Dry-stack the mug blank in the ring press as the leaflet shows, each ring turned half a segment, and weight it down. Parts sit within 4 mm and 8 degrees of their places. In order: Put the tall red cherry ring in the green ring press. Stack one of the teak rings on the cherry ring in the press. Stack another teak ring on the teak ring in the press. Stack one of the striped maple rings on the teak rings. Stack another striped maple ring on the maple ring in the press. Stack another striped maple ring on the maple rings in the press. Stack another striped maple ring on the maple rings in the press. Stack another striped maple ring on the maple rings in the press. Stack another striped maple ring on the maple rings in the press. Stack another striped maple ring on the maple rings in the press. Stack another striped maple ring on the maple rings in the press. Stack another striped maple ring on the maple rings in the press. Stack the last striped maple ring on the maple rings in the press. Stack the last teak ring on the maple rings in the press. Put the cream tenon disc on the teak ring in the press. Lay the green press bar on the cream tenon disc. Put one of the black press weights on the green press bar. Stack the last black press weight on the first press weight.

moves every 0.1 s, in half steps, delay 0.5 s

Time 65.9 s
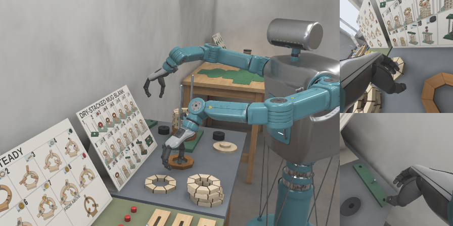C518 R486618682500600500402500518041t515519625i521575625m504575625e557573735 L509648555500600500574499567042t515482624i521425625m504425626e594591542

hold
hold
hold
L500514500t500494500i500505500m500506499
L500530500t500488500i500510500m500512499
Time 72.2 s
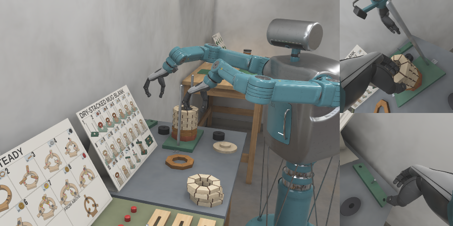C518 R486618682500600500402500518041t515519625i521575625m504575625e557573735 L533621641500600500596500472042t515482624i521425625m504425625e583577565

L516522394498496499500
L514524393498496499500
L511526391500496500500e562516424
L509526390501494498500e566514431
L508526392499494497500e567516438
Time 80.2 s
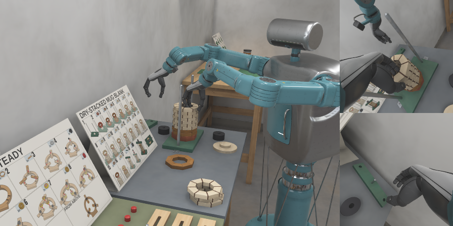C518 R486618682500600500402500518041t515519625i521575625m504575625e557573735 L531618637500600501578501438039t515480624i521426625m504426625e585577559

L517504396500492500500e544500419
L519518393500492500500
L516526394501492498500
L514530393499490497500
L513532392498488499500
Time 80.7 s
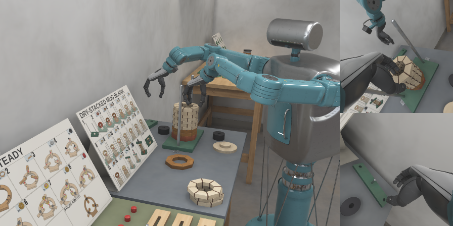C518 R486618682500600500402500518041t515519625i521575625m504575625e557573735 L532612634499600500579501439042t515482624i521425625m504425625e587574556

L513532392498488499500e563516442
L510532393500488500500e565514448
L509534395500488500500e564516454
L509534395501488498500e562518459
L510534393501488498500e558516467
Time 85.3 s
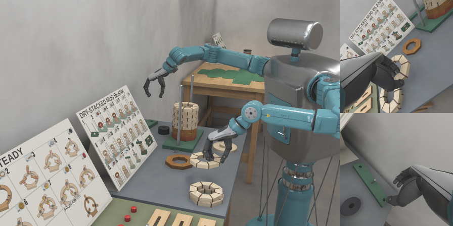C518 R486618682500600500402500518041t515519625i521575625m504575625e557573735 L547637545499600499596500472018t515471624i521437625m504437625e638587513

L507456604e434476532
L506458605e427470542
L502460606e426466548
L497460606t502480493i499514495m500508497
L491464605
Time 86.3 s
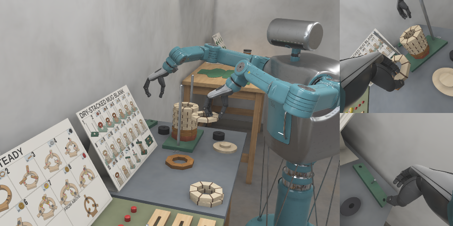C518 R486618682500600500402500518041t515519625i521575625m504575625e557573735 L550614600500600500596500472018t515471624i521438625m504437625e607576529

L445506574
L456514555
L469516535
L484514517
hold
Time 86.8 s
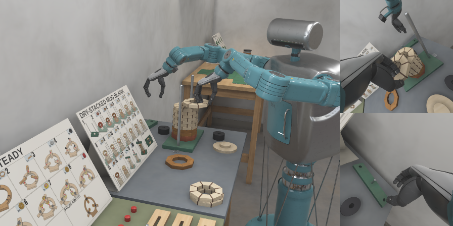C518 R486618682500600500402500518041t515519625i521575625m504575625e557573735 L540608630500600500596500472018t515471624i521438625m504437625e589570552

L498504499
hold
hold
hold
L500508500t501489497i500507498m500504498
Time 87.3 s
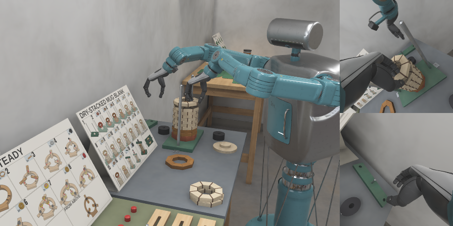C518 R486618682500600500402500518041t515519625i521575625m504575625e557573735 L532611641500600500596500472018t514471624i521438625m504437625e583571566

L500516500500498500500t500499500i500501500m500501500
L500516500t500501500i500499500m500499500
L500510500t500501500i500498500m500498500
Lt500501500i500498500m500497500
Lt500502500i500497500m500497500
Lt501508500i500491500m500492500
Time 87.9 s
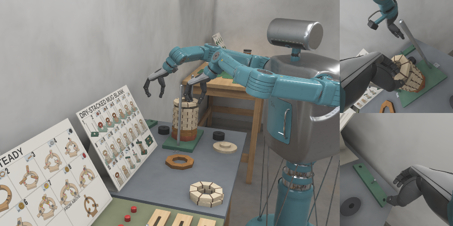C518 R486618682500600500402500518041t515519625i521575625m504575625e557573735 L532612641500600500596500472019t514471624i521438625m504437625e583572566

Lt501509500i500490500m500491500
Lt501506500
Lt500502500
hold
L501488498
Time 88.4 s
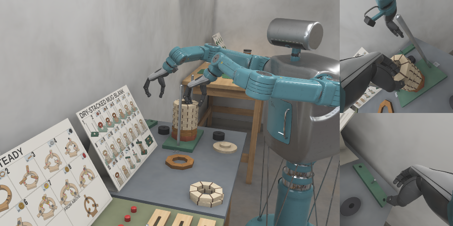C518 R486618682500600500402500518041t515519625i521575625m504575625e557573735 L532614641500600500596500473024t514474624i521435626m504434626e583573566

L502464495
L506458472m501500500
L514474434500498500500e524484441
L519496401500496500500
L522512390
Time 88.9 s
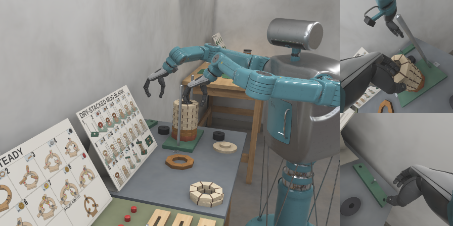C518 R486618682500600500402500518041t515519625i521575625m504575625e557573735 L532615641500600500596500473042t515482624i521425626m503425626e583573566

L522524390499496497500
L520528391499496497500
L517530392500496500500e559524421
L514534393500494500500e566520424
L513536392
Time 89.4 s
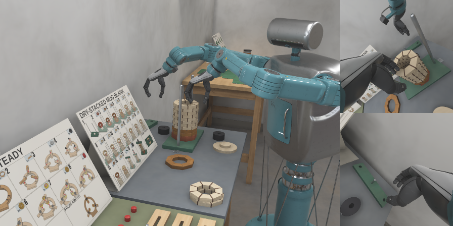C518 R486618682500600500402500518041t515519625i521575625m504575625e557572735 L534608632499600500597501474042t515482624i522425626m504425626e588570555

L512538394498494499500
L511542396498494499500
L507544396501494498500
L505546395500494500500
L505546395500494500500e561516470
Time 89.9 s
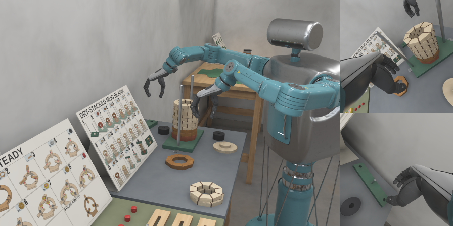C518 R486618682500600500402500518041t515519625i521575625m504575625e557573735 L540616599499600501598501478042t515482624i521425626m504425626e603577532

L507546396500496500500e560510474
L507546396500496500500
L507544394500494500500
L507542394500494500500
L511540396
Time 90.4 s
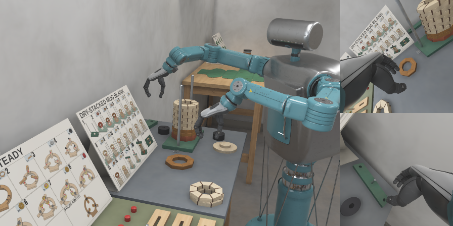C518 R486618682500600500402500518041t515519625i521575625m504575625e557573735 L542627571500600500599500483042t515482624i521425626m504425626e621584519

L512538398498496499500
L509532410
L508528427
L507520450
L503512473
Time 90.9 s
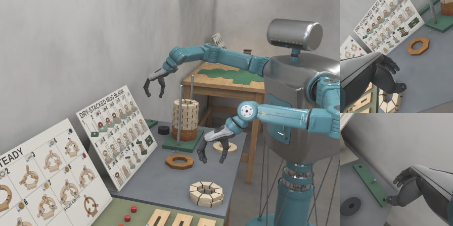C518 R486618682500600500402500518041t515519625i521575625m504575625e557573735 L544638546500600501599500487042t515482624i521425626m504425626e635587514

L500508489
hold
hold
hold
L500514500500498500500t500495500i500506500m500506500
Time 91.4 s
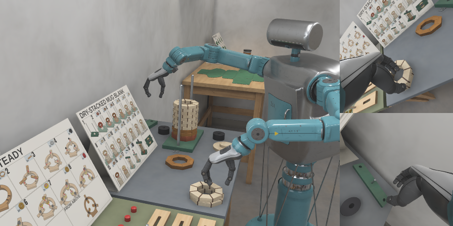C518 R486618682500600500402500518041t515519625i521575625m504575625e557573735 L546646523500600500599500489042t515482624i521425626m504425626e641590513

L501528498t500489500i500512500m500512500e497500501
L501530498t500488500i500513500m500513500
L500518500t500490500i500506499m500506499
L502510501t500501500i500505499m500505499
L502506501t501492497i499507498m500504498
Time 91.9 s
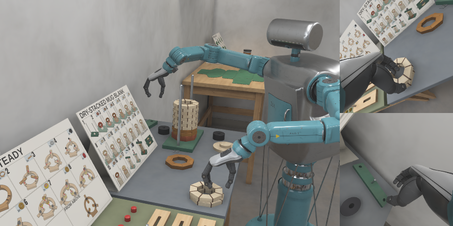C518 R486618682500600500402500518041t515519625i521575625m504575625e557573735 L546648521500600500599500489042t515482624i521425626m504425626e641590513

Lt502481493i499513496m500507497
Lt503471489i499517493m500508496
Lt503473490i499516494m500508497
Lt503473490i499517494m500509497
hold
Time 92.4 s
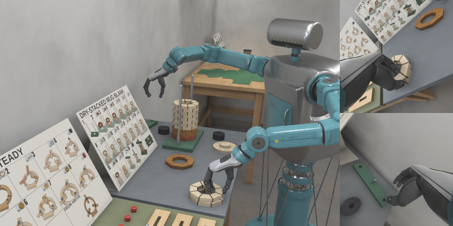C518 R486618682500600500402500518041t515519625i521575625m504575625e557573735 L547653520500600500600500490021t515472625i522436625m504436625e641591513

L498496504
L498486510t503475491i499516494m500508497
L498472530500502500500t503476492i499515495
L498464554500504500500t502477493
L497458577500508500500t502478493i499514495m501507497
L495456592500510500500t502479493
L497452597502512501500t502480493i499513495
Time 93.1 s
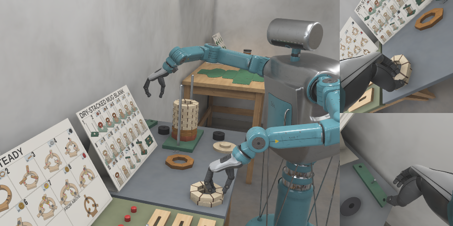C518 R486618682500600500402500518041t515519625i521575625m504575625e557573735 L547653521500600500600500490018t515471624i521438625m504438625e641591513

L500452598502514501500
L503450597500514500500e468482508
L503450597500516500500
L506448596500516500500
L508448595500516500500
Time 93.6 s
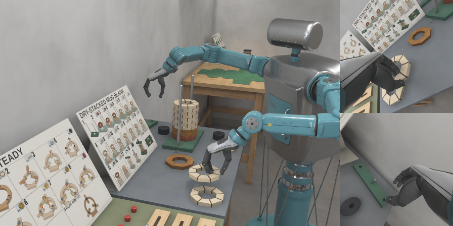C518 R486618682500600500402500518041t515519625i521575625m504575625e557573735 L546644536500600500599500485018t515471624i521438625m504437625e639589513

L508448595500518500500
L508450595503518499500e452478520
L508450595503518499500e447472527
L507450597500518500500e442470533
L505450598500518500500
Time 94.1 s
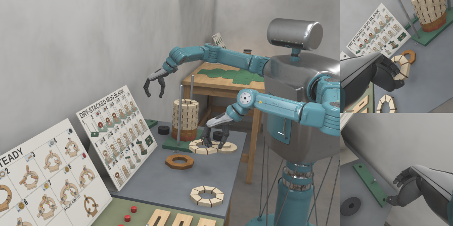C518 R486618682500600500402500518041t515519625i521575625m504575625e557573735 L547629565500600500596500471018t515471624i520438625m504438625e630585515

L500454598500516500500
L491458599502516501500
L484462600502516501500
L474470600502514501500e433476573
L461482599500512500500e438476577
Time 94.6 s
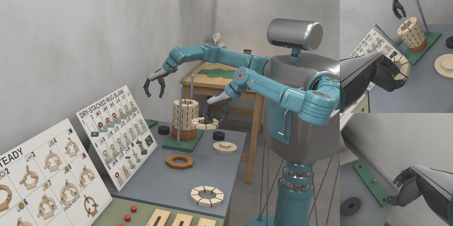C518 R486618682500600500402500518041t515519625i521575625m504575625e557573735 L549616590500600500589500455018t515471624i520438625m504438625e617579522

L451494592500512500500
L443502584501510503500
L445506570501508503500
L454508554
L469508536
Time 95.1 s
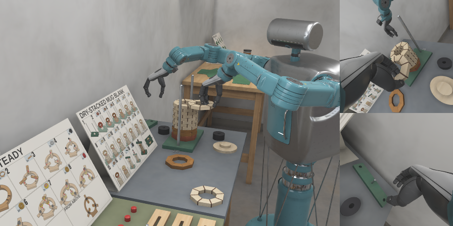C518 R486618682500600500402500518041t515519625i521575625m504575625e557573735 L545606617500600500582500443018t515471624i520438625m504438625e599572537

L483508519
L493504506
L497502501
hold
Lt501479493i500514495
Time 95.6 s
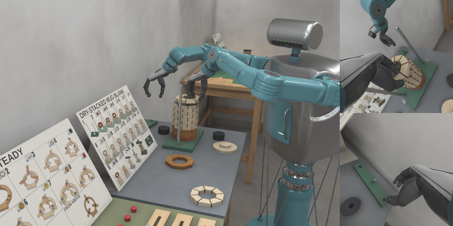C518 R486618682500600500402500518041t515519625i521575625m504575625e557573735 L532607636500600500578500438018t515471624i520438625m504437625e586571557

hold
Lt501484495i500510496m500505498
L501508498500502500500t501495499i500503499m500502499
L501514498500504500500t501501500i499499500m500499500
L500514500500504500500t500501500i499499500
L500510500t500502500i499498500m500499500
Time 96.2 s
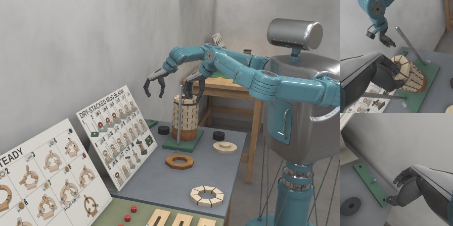C518 R486618682500600500402500518041t515519625i521575625m504575625e557573735 L530608638500600500578500438018t515471624i520438625m504438625e585572560

Lt500502500i500498500m500498500
Lt500505500i500494500m500494500
Lt500509500i501490500m500490500
Lt500507500
Lm500495500
